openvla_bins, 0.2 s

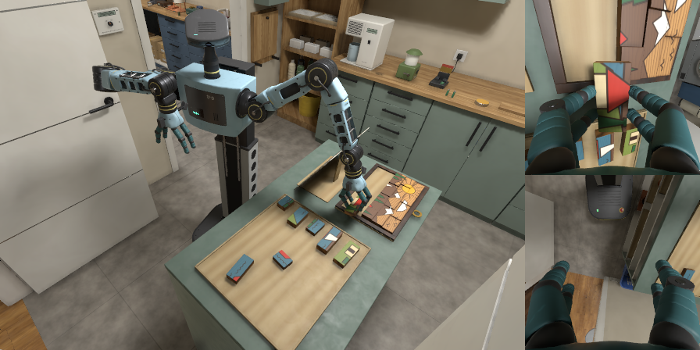R -320 -119 1060, -2 75 66, 89 32 -33, 112, tips 19 -66 131, 19 66 131, -19 66 131, -19 -66 131. L 374 115 1155, 22 86 47, 71 19 -68, 39, tips 19 27 131, 19 -28 131, -19 -28 131, -19 28 131. Base. Camera 1787, 2 -75 -66

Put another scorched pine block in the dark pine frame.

128 127 128 128 128 128 255 128 128 128 128 128 128 128 128 128 128 128 128 128 128 128 128 128 128 56 128 128 128 128 128 128 128 128 128 128 128 128 95 136 128
